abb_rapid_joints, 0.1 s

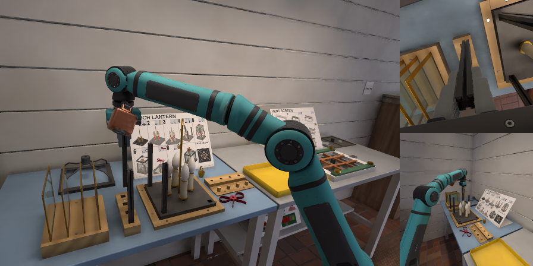R joints -28 27 55 0 98 -134, 814 394 242, 0 0 -100, -32 -95 0, 16. Base. Camera 78 728 555, 69 -65 -31, -67 -74 7
MoveAbsJ [-27.6,26.9,55.1,0.2,97.7,-133.9], vmax, fine, tool0;
g_MoveTo 15.8;
Set_base [0.0,0.0,0.0];

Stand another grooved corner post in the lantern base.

MoveAbsJ [-23.6,28.4,49.8,0.2,101.4,-126.3], vmax, fine, tool0;
g_MoveTo 0.0;
